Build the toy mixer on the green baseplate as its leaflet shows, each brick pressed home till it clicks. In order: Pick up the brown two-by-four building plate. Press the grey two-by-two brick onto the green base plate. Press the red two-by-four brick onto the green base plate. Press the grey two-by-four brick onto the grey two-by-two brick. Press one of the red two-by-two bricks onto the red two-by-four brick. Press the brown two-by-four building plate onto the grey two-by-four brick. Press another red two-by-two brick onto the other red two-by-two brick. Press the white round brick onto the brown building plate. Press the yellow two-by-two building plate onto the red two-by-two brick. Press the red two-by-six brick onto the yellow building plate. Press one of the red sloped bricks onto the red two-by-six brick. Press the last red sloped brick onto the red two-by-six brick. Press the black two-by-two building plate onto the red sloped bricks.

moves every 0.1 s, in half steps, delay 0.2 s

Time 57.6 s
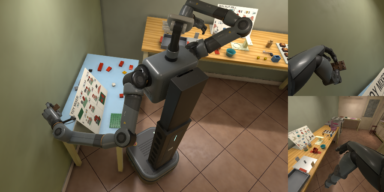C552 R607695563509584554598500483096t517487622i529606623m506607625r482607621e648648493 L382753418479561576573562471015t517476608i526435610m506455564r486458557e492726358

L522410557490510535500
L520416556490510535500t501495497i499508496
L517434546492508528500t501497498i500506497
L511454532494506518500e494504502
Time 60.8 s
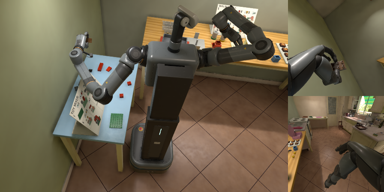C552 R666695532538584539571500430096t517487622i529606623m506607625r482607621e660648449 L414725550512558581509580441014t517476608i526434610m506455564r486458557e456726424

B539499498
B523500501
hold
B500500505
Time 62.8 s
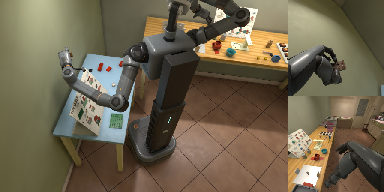C552 R621695597516584552595500470096t517487622i529606623m506607625r482607621e654648519 L388725498475558577535580451014t517476608i526434610m506455564r486458557e481726409

B500500584
B500500585
B500500586
R500500500 B500500587
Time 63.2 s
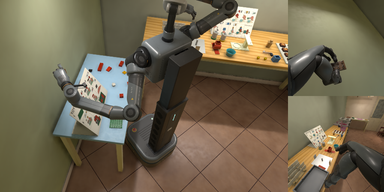C552 R591695609503584554600500494096t517487622i529606623m506607625r482607621e642648542 L389725457457558569546580461014t517476608i526434610m506455564r486458557e500726394

L502500499 B500500588
B500500588
B499500587
B499500586
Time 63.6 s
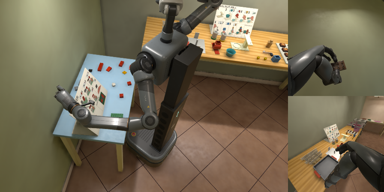C552 R556695615489584553598500520096t517487622i529606623m506607625r482607621e623648563 L400725416440558556554580474014t517476608i526434610m506455564r486458557e524726383

B500500584
B500500582
B500500579
B500500577
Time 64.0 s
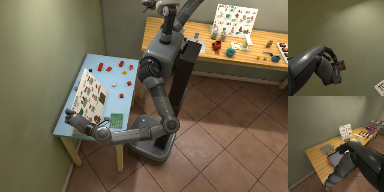C552 R523695611476584549590500544096t517487622i529606623m506607625r482607621e600648578 L422725379428558539559580489014t517476608i526434610m506455564r486458557e549726379

B500500574
B500500570
B500500565
L498500501 B500500561
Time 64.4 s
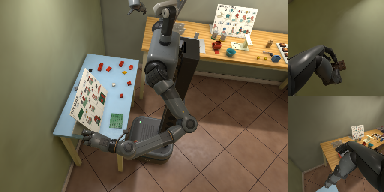C552 R494695601466584542578500563096t517487622i529606623m506607625r482607621e577648586 L448725352422558522560580502014t517476608i526434610m506455564r486458557e573726380

R501500502 B500500556
B500500552
B499500546
L500498500 B499500541
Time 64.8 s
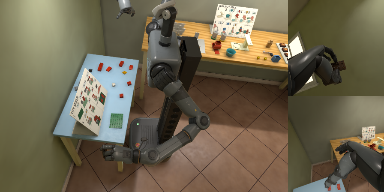C552 R474695588459584536566500576096t517487622i529606623m506607625r482607621e557648588 L472725335419558507559580513014t517476608i526434610m506455564r486458557e591726386

L500498500 B500500535
R501500502 B500500529
B500500523
L498500501 B500500517
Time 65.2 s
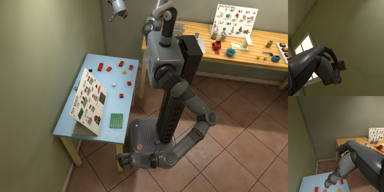C552 R462695578455584530556500583096t517487622i529606623m506607625r482607621e543648588 L490725327419558498556580520014t517476608i526434610m506455564r486458557e603726391

R501500502 L497500503 B500500512
hold
L500500500
hold
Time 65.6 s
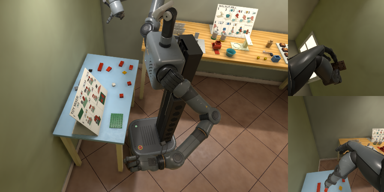C552 R457695574453584528552500585096t517487622i529606623m506607625r482607621e538648587 L496725324419558494556580522014t517476608i526434610m506455564r486458557e607726394

R500500500
hold
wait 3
Rm500487500r500495501
Rm500461491r502473499
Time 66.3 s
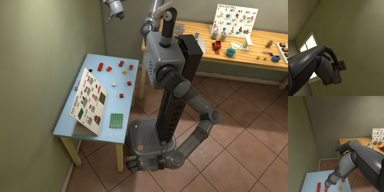C552 R457695574453584528552500585096t517487622i529606623m506607625r482607621e538648587 L496725324419558494556580522014t517476608i526434610m506455564r486458557e607726394

Ri500499500m500444469r505441478
Rm500455455r504442453
Rm500478462r502467449
hold
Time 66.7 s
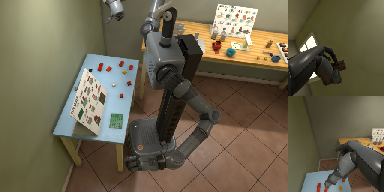C552 R457695574453584528552500585077t517487622i529605624m506556604r486559610e538648587 L496725324419558494556580522014t517476608i526434610m506455564r486458557e607726394

Rr500499491
Rr500500497
R500502500m500500499
R495510497492504499500
R487528490476512499500
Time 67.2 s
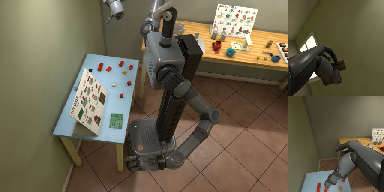C552 R457695574453584528552500585071t517487622i529605624m506544576r487540568e538648587 L496725324419558494556580522014t517476608i526434610m506455564r486458557e607726394

R477550485457524499500
R469570479442540496500
R462588470431556492500
R456600463426574486500
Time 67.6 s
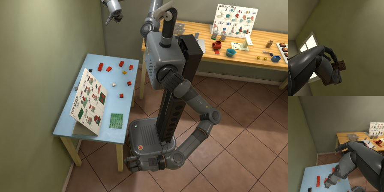C552 R455701572456588518560514579071t517487622i529605624m506544575r487540567e533649589 L497725324419558494556580522014t517476608i526434610m506455564r486458557e607726394

R454608463427592481500
R452616467433608470500
R452624477444618458500
R453630490456620451500
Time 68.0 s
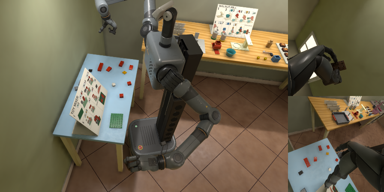C552 R446722564466594490591535522071t517487622i529605624m506544575r487540567e517657594 L496725324419558494556580522014t517476608i526434610m506455564r486458557e608726394

R457634502468616446500
R468632511481606446500e447574502
R478622518491592448500
R484600518497576456500
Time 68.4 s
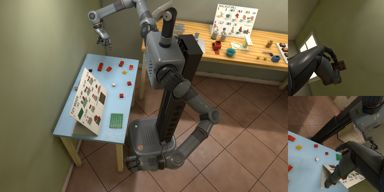C552 R437750561486597480577497436071t517487622i529605624m506544575r487540567e501675598 L496725324419558494556580522014t517476608i526434610m506455564r486458557e608726394

R494580518500556466500
R497550513501534479500
R499522506501516492500
hold
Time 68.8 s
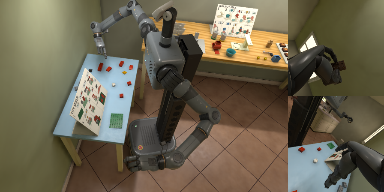C552 R435773565508597477525476406071t517487622i529605624m506544575r487540567e494687597 L496725324419558494556580522014t517476608i526434610m506455564r486458557e607726394

hold
hold
R500500500
R498502501500502500500t500504501i499491501 L495504504503500500500
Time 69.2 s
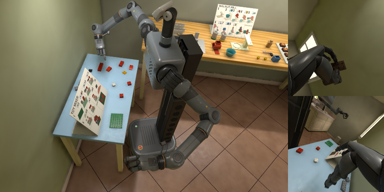C552 R435776566510597477517476405071t517487622i529605624m506544575r487540567e494689597 L496725324419558494556580522014t517476608i526434610m506455564r486458557e607726394

R497510505502510499500t500509502i499486502 L481518511507504499500
R494516505503520495500t500510501i499485501 L463534518514508498500
R490518498502528490500t500512500i499487500 L445550528523510499500
R487520490501532489500t500512500i499491500 L433562538527512498500
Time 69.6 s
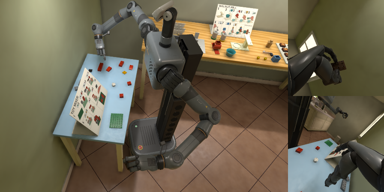C552 R435777566509597477514476404062t517491623i528596625m506544575r487540567e494689597 L495727325419558496556579524014t517476608i526434610m506455564r486458557e607726393

R487522487500534487500t500511500 L432566546527514495500i499506498m500500501r500500501
R486522486498536486500i500494500 L433562551526514494500t501496497i499507497
R483522486498536486500t500501500i500499500 L437560555525514492500t501495497i499508497r500499500
R480522485498534488500t500501500i500499500 L438558560523516494500t501494497i499509496m500500499r500500499
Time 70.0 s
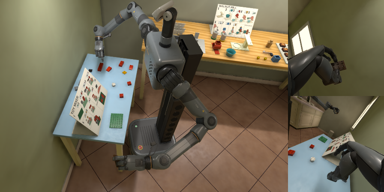C552 R432781565512596476490477403041t517506624i527583625m506544575r487540567e495690598 L481739334420558515560573532014t517476608i526434610m506455564r486458557e602729388

R479522484498534488500t500501500i500502500e494506499 L442558564524516491500t501493497i499510496r500500499
R477524482497534487500 L443556566522516489500t501492496i499511495
R475526482497534487500 L447554570521516488500
R473528481497534487500 L451554572520516486500
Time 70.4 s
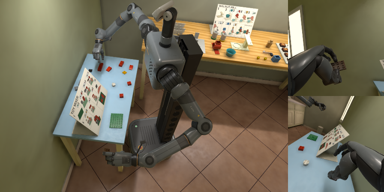C552 R428786561514595471463478410037t517509624i527581625m506544575r487540567e494692598 L468752347426558534567563538014t517475608i526434610m506455564r486457556e595732382

R469526479497534487500 L456554576518516485500
R465528477497534487500 L462556579518516485500
R464530475497536487500 L466556581517516483500e462508480
R463532474497536487500 L471556581515516480500e461504478
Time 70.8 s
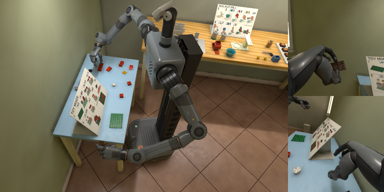C552 R422792557515592465439481423037t517510624i527582625m506544575r487540567e493696597 L458764363437558552578551538014t517475608i526434610m506455563r486457556e587733375

R460532474497534487500 L477558582513516478500
R457532473495532488500 L485560582512518477500
R454534470495534488500 L494562580511518475500
R452534467495536488500 L502564577509516474500
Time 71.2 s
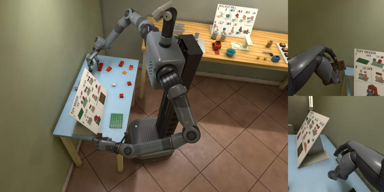C552 R414798551515590458420486442037t517510624i527582625m506544575r487540567e490702594 L451776382452559565588535533014t517475608i526434610m506455563r486457556e578734371

R448536465495536488500 L510570575505516472500
R446538464495534488500 L519574567503516472500
R444540461495534488500 L529578557501516470500
R443544459495534488500 L536582546498516470500
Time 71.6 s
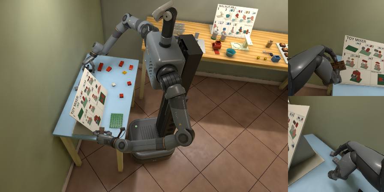C552 R404806544511587451407492465037t517510624i527582625m506544575r487540567e486710590 L452791399473561575596515523014t517475608i526434610m506455563r486457556e569732365

R439546455495534488500 L540586532494512471500
R442546455497532490500 L535586520495510475500
R455536462499526493500 L523572509496506485500
R471526475501518494500 L513550503496504493500e489524515
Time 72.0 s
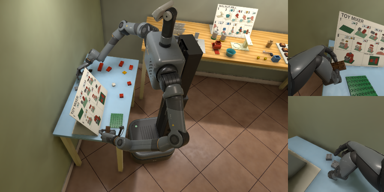C552 R391815535506584445400500490037t517510624i527582625m506544575r487540567e479720581 L460809410494565576599494513014t517475608i526434610m506455563r486457556e560731362

R487512490 L507524502t502493497e498516510
R496502498501504502500 Lt501496498i499508496e500504503
Lt501498498i499506497
hold
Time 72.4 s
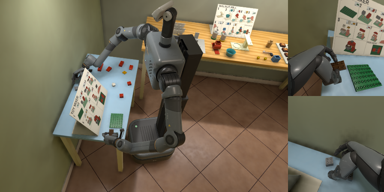C552 R384821529502583444400505504037t517510624i527582625m506544575r487540567e475726573 L464821411502566575599486510014t517475608i526434610m506455563r486457556e557735364

Li499507497m500500501r500500501
hold
L499500498
hold
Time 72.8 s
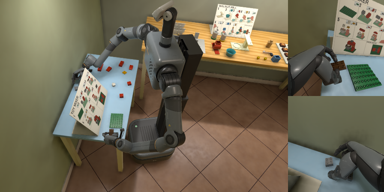C552 R384821529501583444400504505037t517510624i527582625m506544575r487540567e476727573 L464821411502567575599487510014t518475608i526434610m506455564r486457557e556735364

hold
R494502490502494499500t500501500i500499500
R486504480503488500500t500505500i500495500
R480506473503486500500
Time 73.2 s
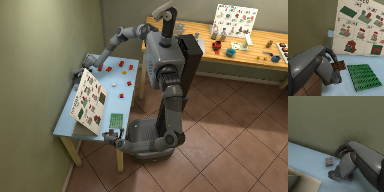C552 R384821529501583444400504505037t517510624i527582625m506544575r487540567e476727573 L464821411502567574599487510014t518475608i526434610m506455564r486457557e556735364

R481514471504488499500i500495500
R484522477504490499500t500503500i500495500
R491530486503494500500t500503500i500495500
R496530495t499503500i499495500
